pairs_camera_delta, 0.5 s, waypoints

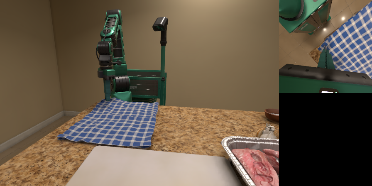R -180 30 943, 0 97 25, 55 21 -81, 2. Camera 1207, 0 -97 -25

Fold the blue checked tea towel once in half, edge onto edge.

position x=+1 y=+14 z=+9 rotation rx=+0.0 ry=+0.1 rz=+0.0 grip=-2
